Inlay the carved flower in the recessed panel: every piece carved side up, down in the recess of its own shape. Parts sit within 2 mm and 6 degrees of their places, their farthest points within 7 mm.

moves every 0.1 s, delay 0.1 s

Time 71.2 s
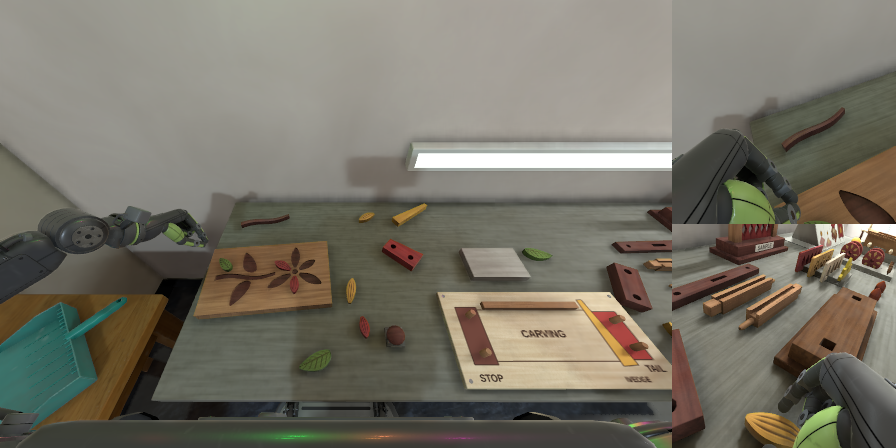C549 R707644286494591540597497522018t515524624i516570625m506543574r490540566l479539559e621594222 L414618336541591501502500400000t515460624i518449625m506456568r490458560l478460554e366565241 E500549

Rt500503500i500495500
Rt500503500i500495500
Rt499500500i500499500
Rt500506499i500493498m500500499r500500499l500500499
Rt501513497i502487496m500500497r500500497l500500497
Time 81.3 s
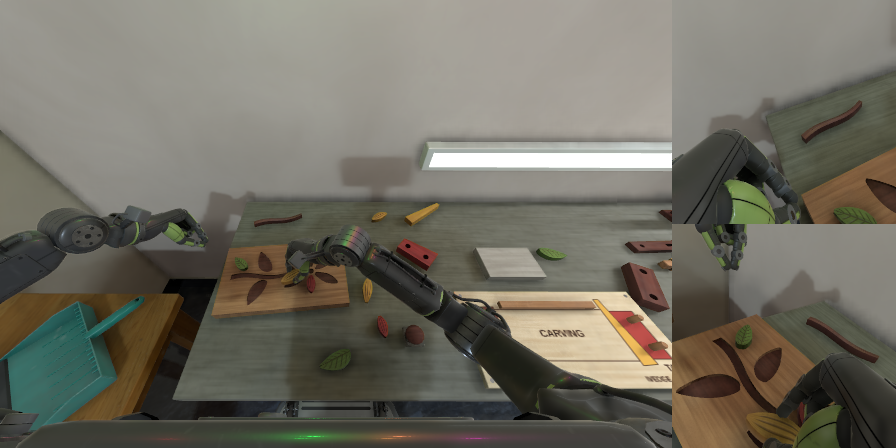C549 R472632322466591477443499582010t515529624i515564625m506545563r490543556l478542551e568617282 L415618336541591501502500400000t515460624i518449625m506456568r490458560l478460554e367565241 E500549

R503510501500501501500
R502509501
R501504500
hold
hold
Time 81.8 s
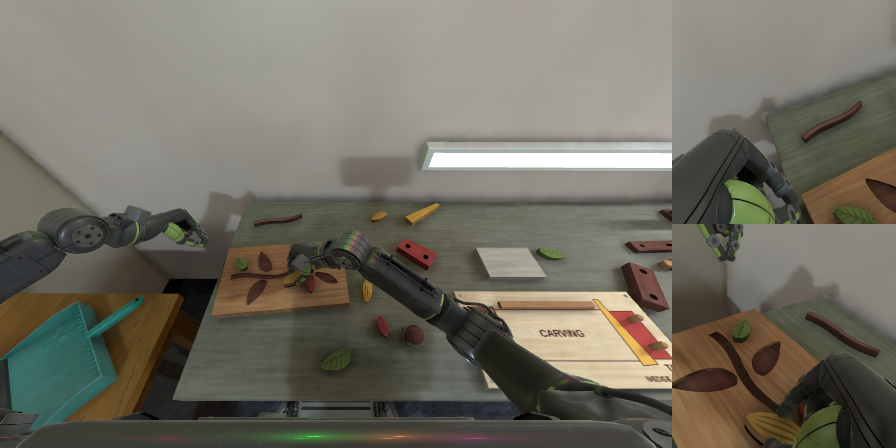C549 R473636323465591478443498582010t515529624i515564625m506545563r490543556l478542551e568618280 L415618336541591500502500400000t515460624i518449625m506456568r490458560l478460554e367565241 E500549

hold
R501500499
R501501499
R501503499
R501504499
R501504499501500500500
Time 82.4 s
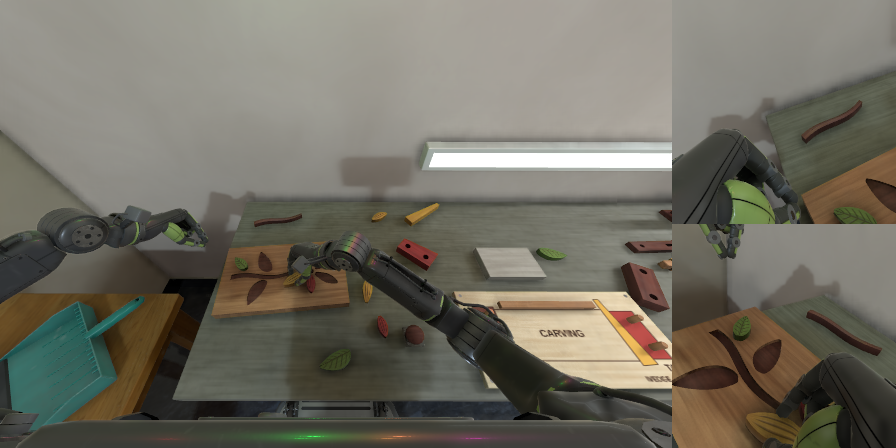C549 R473637323465591478443498582010t515529624i515564625m506545563r490543556l478542551e569618279 L415618336541591500502500400000t515460624i518449625m506456568r490458560l478460554e367565241 E500549

R501504499
hold
hold
hold
R501500499t501513496i502487496
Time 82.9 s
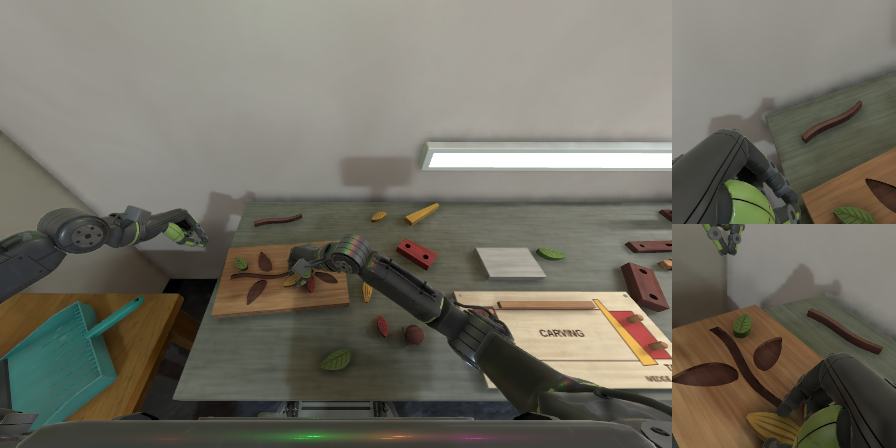C549 R473638323465591478443498582010t515529624i515564625m506545563r490543556l478542551e569619279 L415618336541591501502500400000t515460624i518449625m506456568r490458560l478460554e367565241 E500549

R501499499t501504499i501496499
R501497499t500499500i500501500
R501494500t500497500i500503500
R501490500t500497500
R501488499i500502500 Li500504499
